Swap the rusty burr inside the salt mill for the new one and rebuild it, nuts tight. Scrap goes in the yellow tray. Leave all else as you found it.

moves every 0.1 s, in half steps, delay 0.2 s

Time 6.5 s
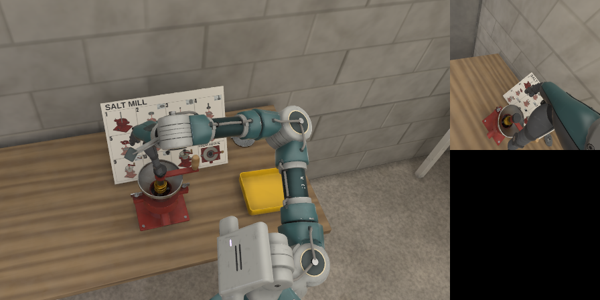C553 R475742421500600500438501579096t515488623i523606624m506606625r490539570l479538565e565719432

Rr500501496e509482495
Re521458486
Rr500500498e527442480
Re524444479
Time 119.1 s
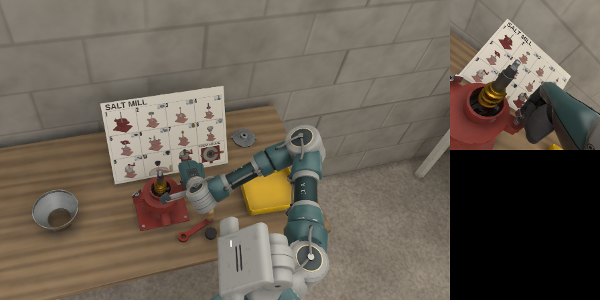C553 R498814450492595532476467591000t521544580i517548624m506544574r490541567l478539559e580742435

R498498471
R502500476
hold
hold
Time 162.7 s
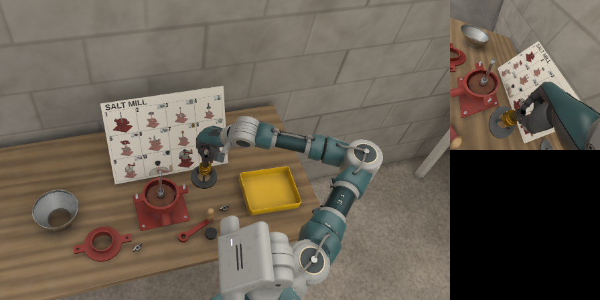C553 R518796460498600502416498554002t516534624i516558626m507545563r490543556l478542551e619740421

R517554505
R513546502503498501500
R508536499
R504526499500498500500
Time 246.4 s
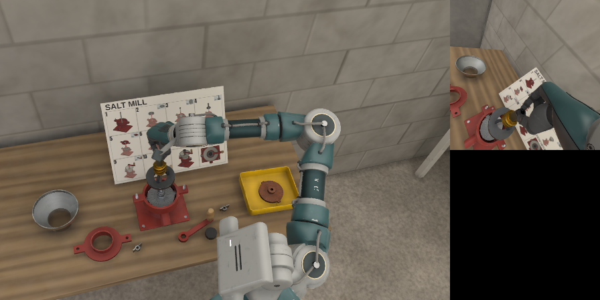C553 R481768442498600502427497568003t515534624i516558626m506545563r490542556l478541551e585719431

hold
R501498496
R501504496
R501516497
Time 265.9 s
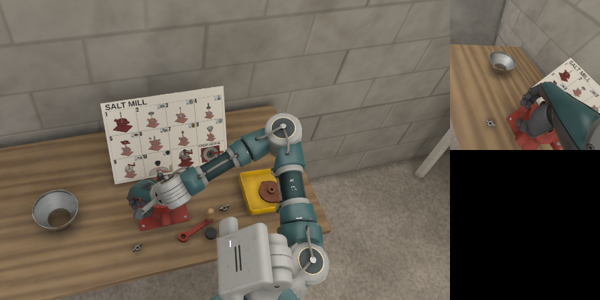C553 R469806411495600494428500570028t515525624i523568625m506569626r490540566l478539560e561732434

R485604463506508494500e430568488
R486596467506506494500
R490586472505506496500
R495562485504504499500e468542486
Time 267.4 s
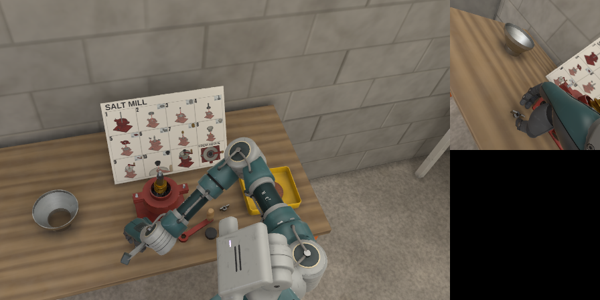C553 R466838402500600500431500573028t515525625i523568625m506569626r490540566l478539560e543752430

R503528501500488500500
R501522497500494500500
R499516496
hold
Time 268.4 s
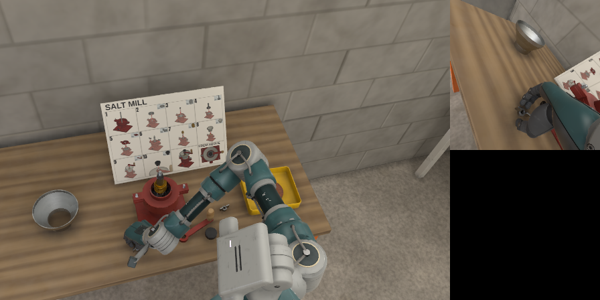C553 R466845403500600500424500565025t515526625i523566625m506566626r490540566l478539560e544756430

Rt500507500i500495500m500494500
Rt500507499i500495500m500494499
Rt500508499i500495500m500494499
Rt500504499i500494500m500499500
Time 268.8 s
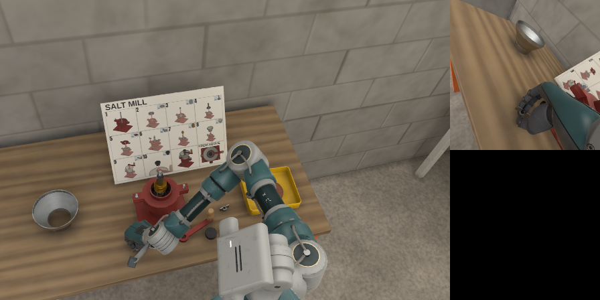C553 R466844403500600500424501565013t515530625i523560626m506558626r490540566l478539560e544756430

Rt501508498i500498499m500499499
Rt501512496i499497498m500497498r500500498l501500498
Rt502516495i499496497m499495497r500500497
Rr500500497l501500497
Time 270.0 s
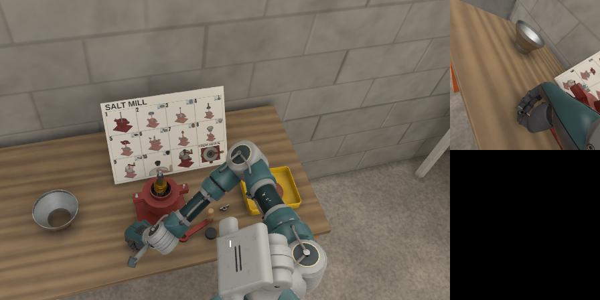C553 R466845403500600500424500565008t515534625i523559626m506556625r490540559l479539554e545756430

R498420524500504500500e518442511
R499406539500506500500
R499400545500506500500r499501499l500501499
R497400547500506500500e534430505
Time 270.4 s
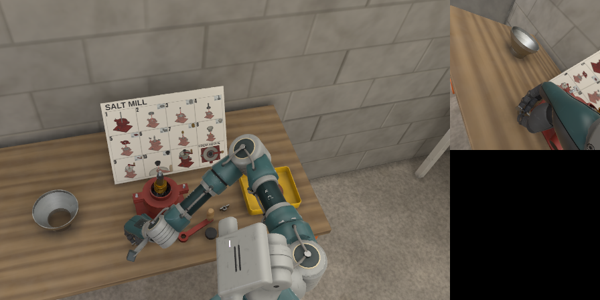C553 R466832407500600500425500567008t515534624i523559626m506556625r490541557l479540552e548745432

R498402549500508500500e532432501
R496414561500508500500e534444501
R496436580499510498500
R497466588499512498500
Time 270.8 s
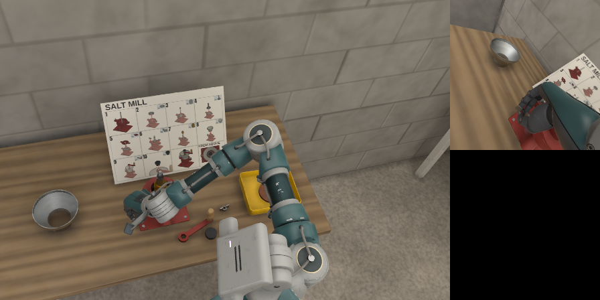C553 R466812417500600500429500570008t515534624i523559626m506556625r490542556l478541551e555731433

R498492585500512500500
R498514560502508499500
R499526528
R499522504
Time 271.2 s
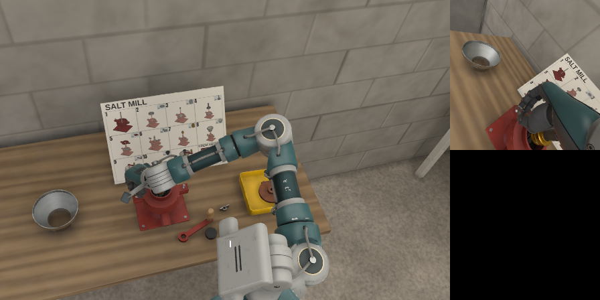C553 R465806433501600499434501575008t515534624i523559626m506556625r490542556l478541551e559730434

R501510497
Rt500511497i499492497r500501499l500501500
R501500496
hold
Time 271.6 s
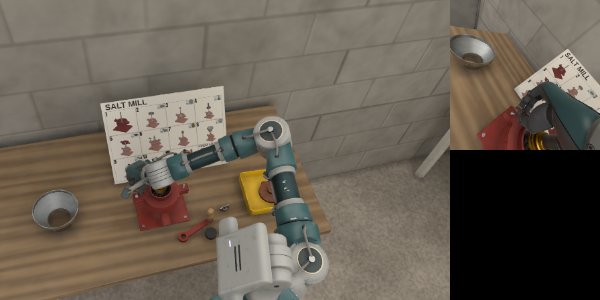C553 R465810438501600500435501576008t515534624i523559626m506556625r490542556l478541551e559733434

hold
hold
hold
R493506492499500498500
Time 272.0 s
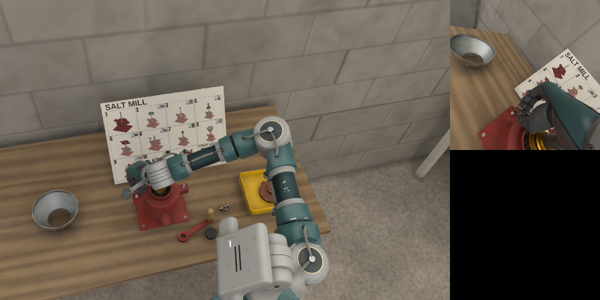C553 R465810437501600500435501576008t514534625i524558625m506556625r490543556l478542551e559733434

R487514488
R488516489499500498500e480502496
R494514494499500498500e487504498
R499512496e494508500
R501512497e498508501
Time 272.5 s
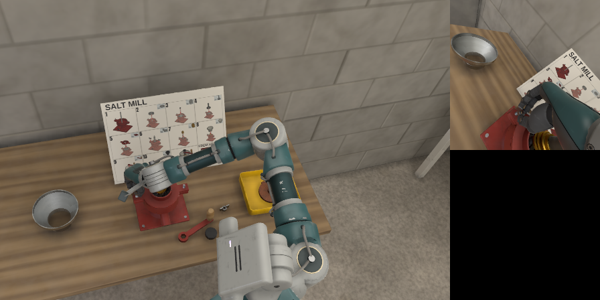C553 R463813436502600499435502576008t514534625i524558625m506556625r490543556l478542551e555734433

hold
hold
R499498496
hold
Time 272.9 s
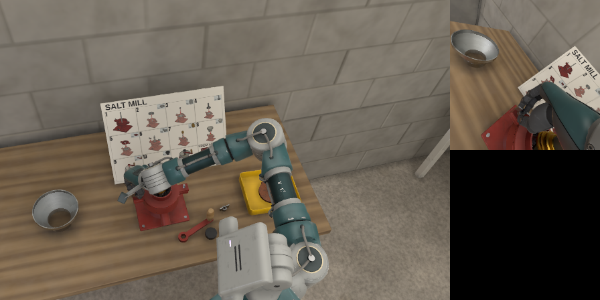C553 R463815436503600499435503576008t514533625i524558625m506556625r490543556l478542551e555735433

hold
R499502498
hold
R499502498
Rt502512496m500496498
hold
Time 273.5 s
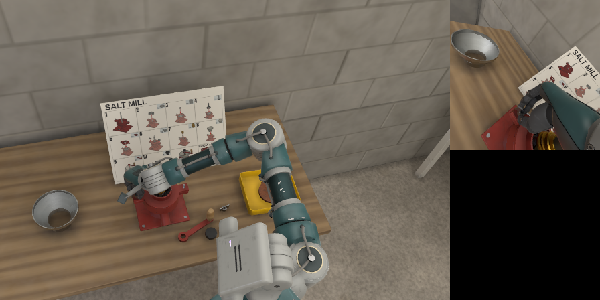C553 R463816436503600499435503576008t514533625i524557625m506555625r490543556l478542551e555735433

hold
Rt501506499i499497499m500498500
Rt499500500i500501500m500500501
Rt500499500m500501500
Rt500499500i500502500m500502499
Rt500499500i500502500m500503499
Rt500498500i500503500m500503500
Rt500493499i500508500m500510500r500499504l501499503
Rt501493499i500508500m500510500l500499503
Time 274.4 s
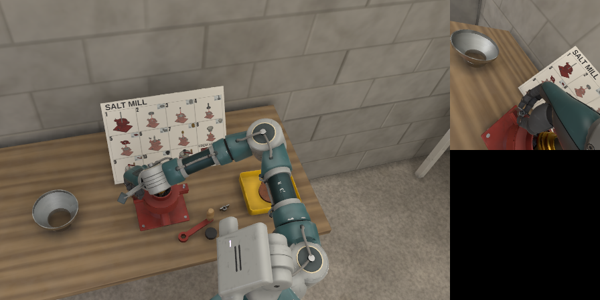C553 R463816436503600499435503576013t514530625i524560625m506557625r490543556l478542551e555735434

Rt501496499r500498507l501498506
Rt501499500m500503501r500499504l500499503
R501488496r500500504l500500503
R501470496r500500502l500500502
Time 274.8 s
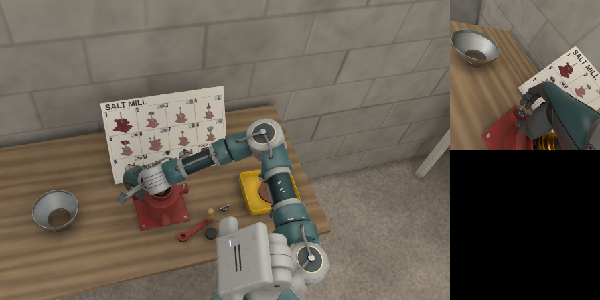C553 R463816436503600499435503576029t515524624i524568625m506568625r490541561l478540556e555735433

R501444496r500500502
R501424497r500500502
R502406499r500500502l501500501e517450494
R506398498e518446492
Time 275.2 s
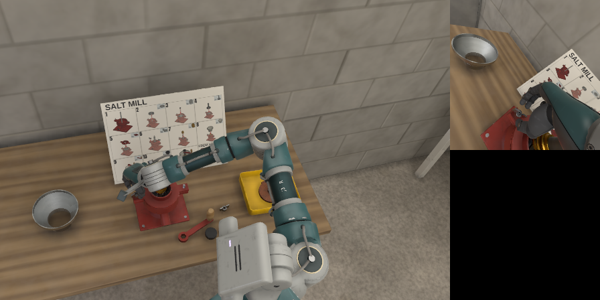C553 R463810436503600499435502576029t515524624i524568625m506568625r490541564l478540558e556732433

R525402498500502500500r500499501e536452494
R555420500500506500500l500499501e563464497
R584448505498508501500e587478499
R600476508499508503500e599496499
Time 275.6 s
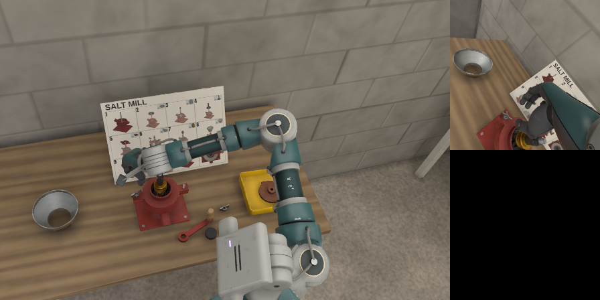C553 R465790436503600499435502576029t515524624i524568625m506568625r490541566l479540559e561722432

R607496509500510500500e605508497
R608508507500510500500e603518492
R604518506500510500500e604526487
R601532505500510500500e600538484
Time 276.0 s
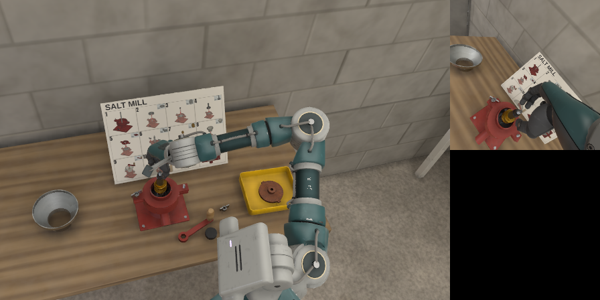C553 R488784438501600499441502581029t515524624i524568625m506568625r490540567l478539560e587721431

R595548505500508500500e595542480
R587564506500508500500
R576576505502506499500
R566586502502506499500
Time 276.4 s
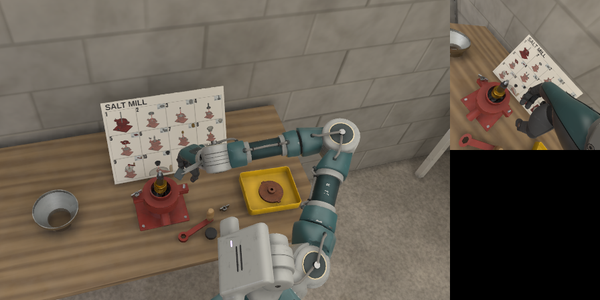C553 R508791440500600499446501584029t515524624i524568625m506568625r490540567l478539560e606729427

R560592502500506500500
R556594502500506500500
R556594502
R556594502502504499500
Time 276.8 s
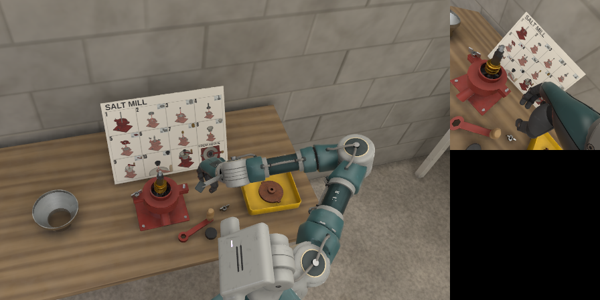C553 R522809442500600499450501587029t515524624i524568625m506568625r490540567l478539560e616739423

R552590503500506500500
R546580503500506500500
R532564501e515526488
R515546499
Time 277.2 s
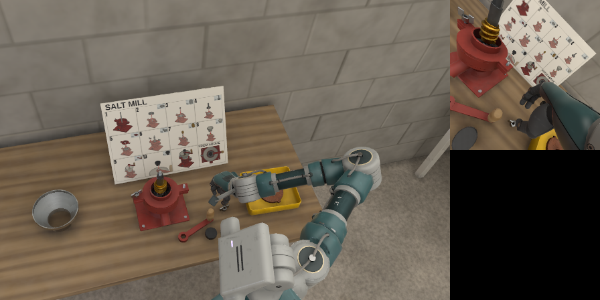C553 R533829443500600499453501588029t515524624i524568625m506568625r490540567l478539560e621745420

R503526497
hold
hold
hold
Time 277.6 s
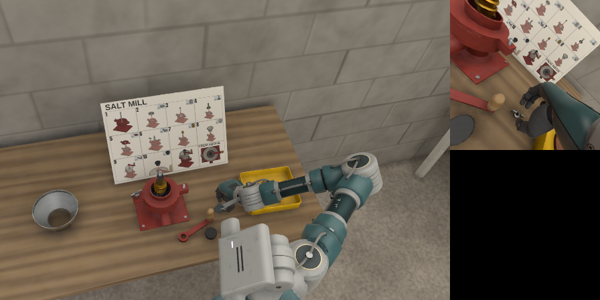C553 R536837443500600499454500589029t515524624i524568625m506568625r490540567l478539560e621748420

R499500498
hold
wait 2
R500512500502492499500
R501524502502486499500
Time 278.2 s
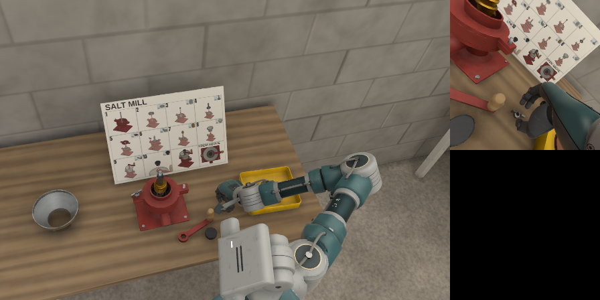C553 R536838443500600499454500589029t515524624i524568625m506568625r490540567l478539560e621748420

R503530501500488500500
R500524500501492502500
R499520498
R499514498
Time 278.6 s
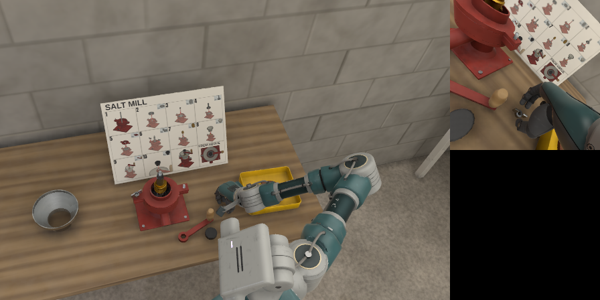C553 R536842444500600500448500585029t515524624i524568625m506568625r490540567l478539560e621749420

hold
hold
hold
Rt500505500i500496500m500495500
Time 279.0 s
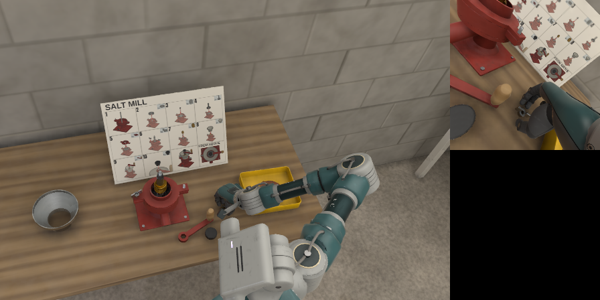C553 R536845444499600500447500585029t515524624i524568625m506568625r490540567l478539560e620750421

hold
Ri500496500m500495500
Rt500505500i500496500m500494500
Rt500505500i500496500m500495500
Rt500506500i500496500m500494500
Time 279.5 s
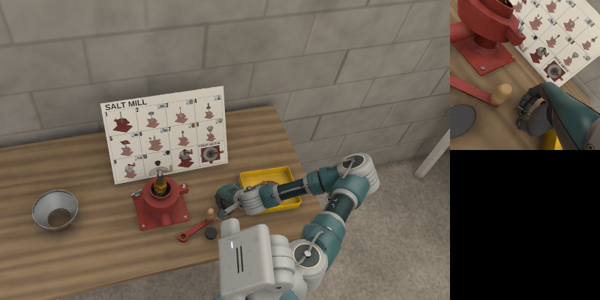C553 R536845443499600500447500585022t515527624i524565625m506564626r490540567l478539560e620750421

Rt500507499i500495500m500494499
Rt501507499i500495500m500494499
Rt501507499i500495500m500495499
Rt500502500m500501500
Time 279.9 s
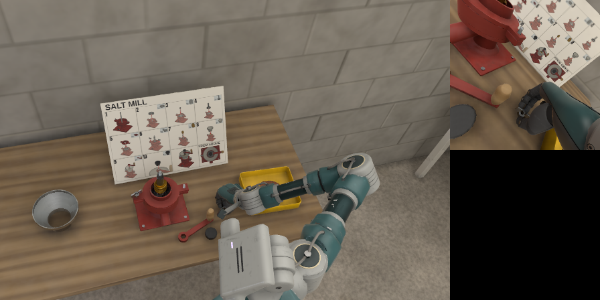C553 R536845443499600500447500585012t515530625i524559625m506556625r490540567l478539560e620750421

Rt501506498i499499499m500499499r500500499
Rt501511497i498497498m500496498r500500497l501501498
Rt502514496i498496498m500494497
R499502498i499495498r500500497l501501497
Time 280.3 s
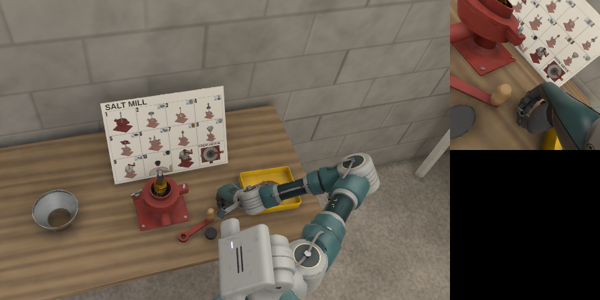C553 R536845444499600500447500585010t515531625i524557625m506555625r490540566l478539560e620750421

Rt501513496i499494498r500500497
Rr500500497l500500498
Rr500500497l500500498
hold
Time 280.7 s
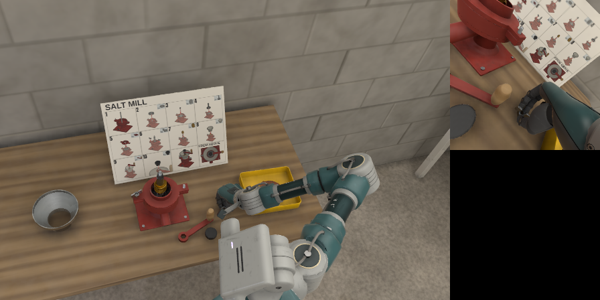C553 R536845443499600500447500585008t515532624i524557625m506554625r490540563l479540557e620750421

Rr500501497l500501498
R499490498
R499470498t501512497r500501497l500501498
R487442500502498499500
R471420502500494500500r500501498l500501498
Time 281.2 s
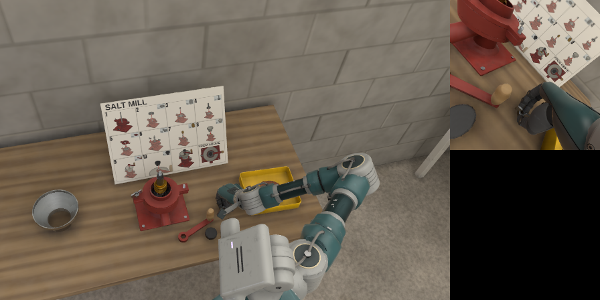C553 R536844444500600500447500585008t515533624i524557625m506555625r490541559l478541554e620750421

R456406502500490500500e499472503
R451402504500488500500e493472509
R446400504500486500500r500502499e484470508
R446402504500486500500
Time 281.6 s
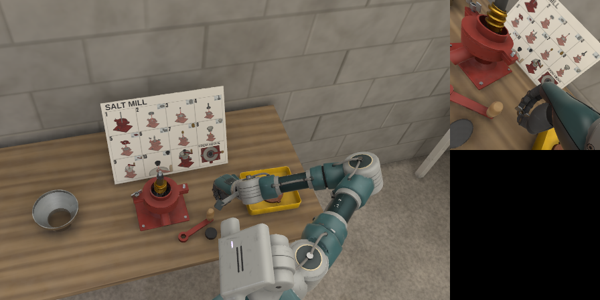C553 R530827445500600500443500582008t515533624i524557625m506555625r490542556l478542551e621745420

R434412506500484500500
R419436509500480500500
R407464511500478500500
R411492512501480502500
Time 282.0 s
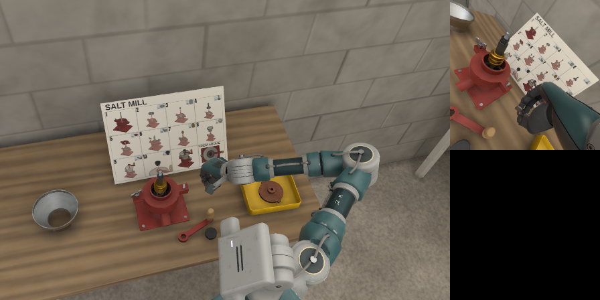C553 R518808446500600500434500575008t515533624i524557625m506555625r490543555l478542551e613739425

R437514507501486502500e445492524
R471524502501492502500
R494522500
hold
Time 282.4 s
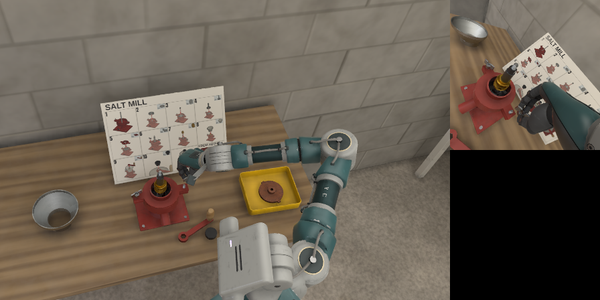C553 R502807448500600500425500566008t515533624i524557625m506555625r490543555l478542551e602737430

hold
hold
hold
hold
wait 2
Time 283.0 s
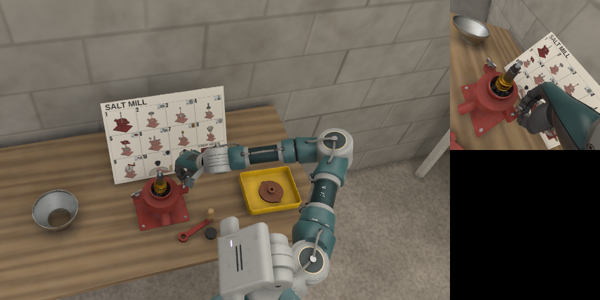C553 R502810449499600500425499566008t515533624i524557625m506555625r490543555l478542551e601737430

R495508493497500497500
R492516488494500496500
R492518490
R498516494
R501512496
R501510497
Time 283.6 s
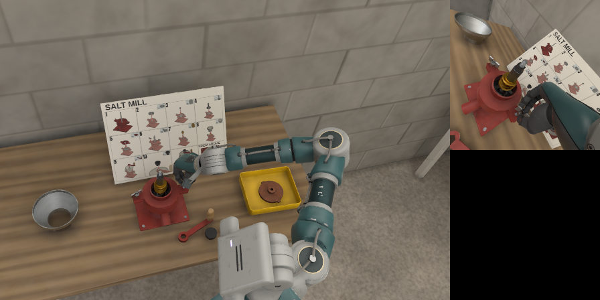C553 R500813447501600497425502566008t515533624i524557625m506555625r490543555l478542551e599738431

R499506498
hold
hold
hold
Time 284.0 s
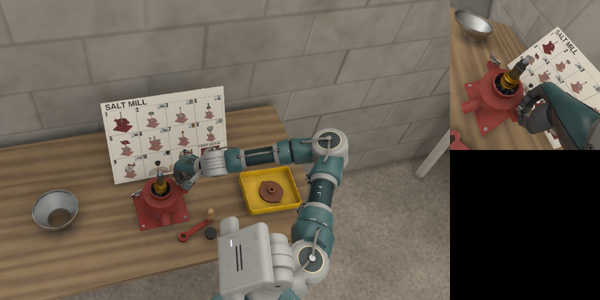C553 R501815448501600497425502566008t515533624i524558625m506555625r490543555l478542551e598739431

R499500496
R499502496
hold
hold
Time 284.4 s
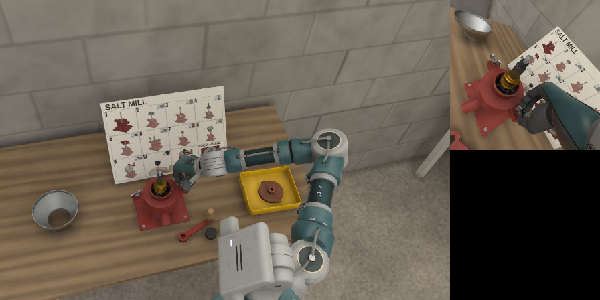C553 R500815447501600497425502566008t515533624i524558625m506555625r490543555l478542551e598739431

Rt500509498i499496499m499496499
Rt500503499i500499499m500499499
Rt500499500i500501500m500501500
Rt500499500i500501500
Rt500498500i500502500m500502500
Rt500498500i500503500m500503500
Rt500495500i500506500m500508500r500499501l500499501
Rt500493500i500508500m500513500r500499502l500500503
Rt500496500m500510500r500498506l500499504
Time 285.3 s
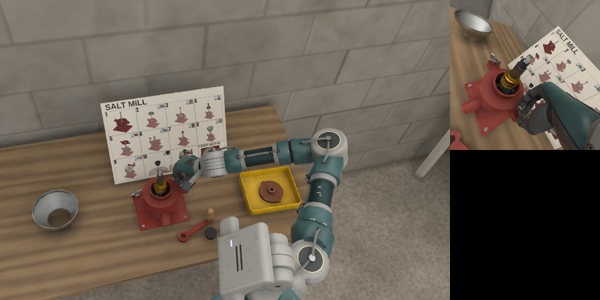C553 R500816447501600497425502566014t515530625i524560625m506557625r490543555l478542551e598739432

Ri500504500m500505500r500499504l501498506
Rr500499507
Rl500500502
R499496498r500499504l500500502
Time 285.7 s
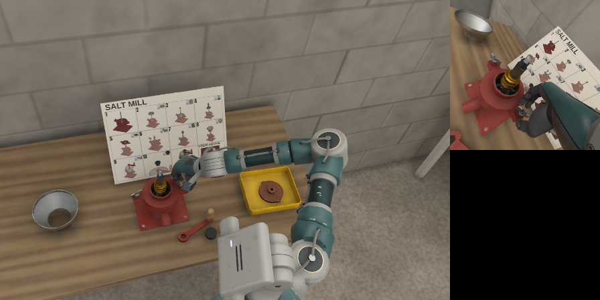C553 R500816447501600497425502566029t514525625i524568625m506569625r490541560l478541555e598739432

R499482498
R501466497
R501462496l501499501
R501470496
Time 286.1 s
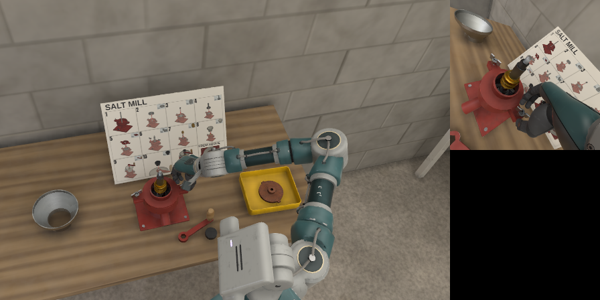C553 R500814447501600497425502566029t515525625i524569625m506569625r490540566l478540559e598739431

R499482496
hold
R499498498
hold
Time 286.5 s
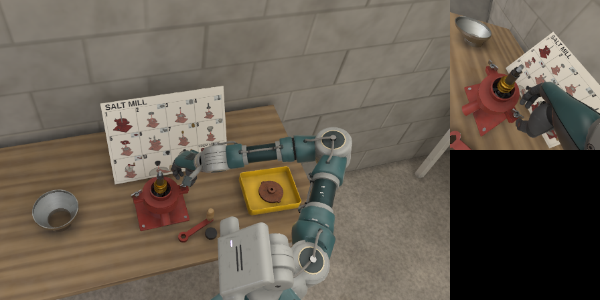C553 R501808447501600497425502566029t515525625i524569625m506569625r490540566l479539560e600737431

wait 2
Rt505502500i500504501m500501501
Rt529515497i501523500m500514504r500499504l500500501
Rt547534485i503549491m500539503r498509534l499500513
Rt546552468i502558479m499568487r493550554l492522540
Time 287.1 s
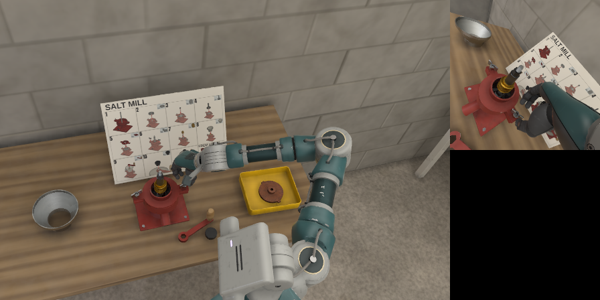C553 R501808447501600497425502566031t524528625i524576626m506573627r490540567l479539560e600737431

Rt520559457i501545477m498564476r493595532l483564537
Rt495548463i500526480m498541476r494594496l479578512
Rt486527480i500512489r498556477l487556489
Rt492515488i499502499m500503497
